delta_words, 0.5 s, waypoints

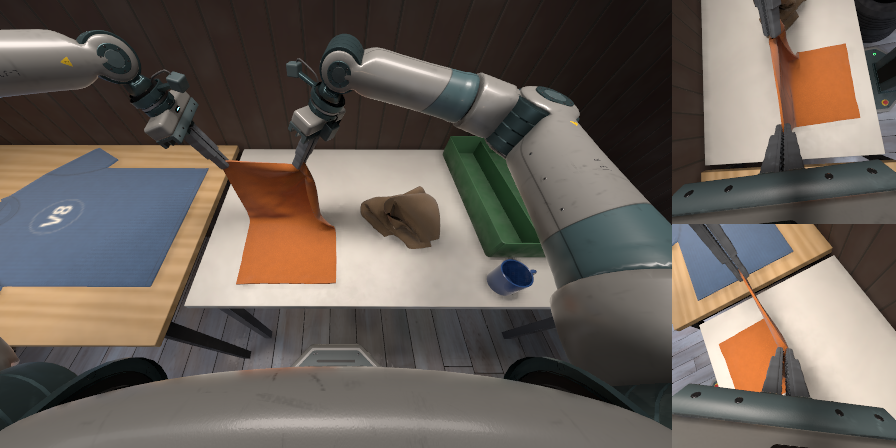R -97 391 479, -42 90 10, 56 17 81, 6. L -299 391 476, 33 94 11, 3 10 -99, 3. Base. Head 0 54. Camera 640, 0 82 58, 100 0 0

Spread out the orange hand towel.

R right 3 down 55 away 56 tipaway 1 cw 7 tipleft 1 close 1 L right 3 down 55 away 57 tipaway 4 ccw 1 tipleft 1 close 3 B500500500
